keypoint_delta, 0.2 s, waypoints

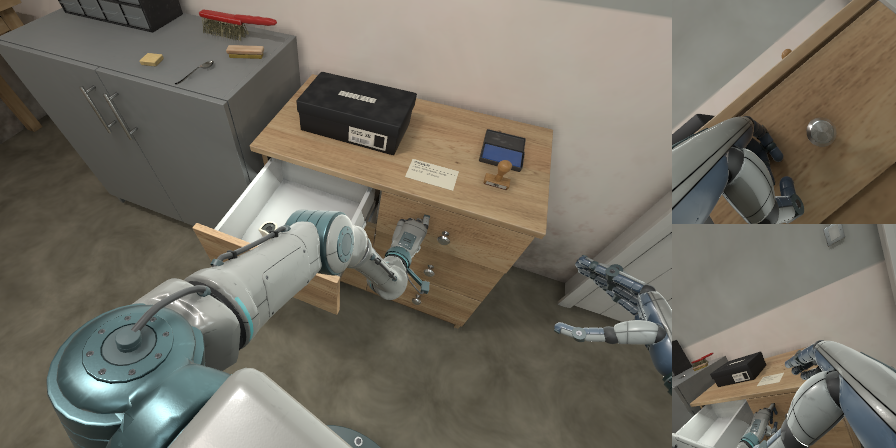R 355 467 223, -74 40 54, 50 -21 84, 93, tips 15 -10 122, 21 103 119, 4 105 123, -13 105 119, -28 101 98. L 234 773 557, 34 69 63, -34 72 -60, 7, tips 17 -29 104, 18 -67 105, 7 -36 87, -9 -32 78, -18 -32 70. Camera 817, 0 80 60, 100 0 0

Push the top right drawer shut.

R500500501 L500498504498505496501499502t500501500i499499500m500500500r500500500l501500500
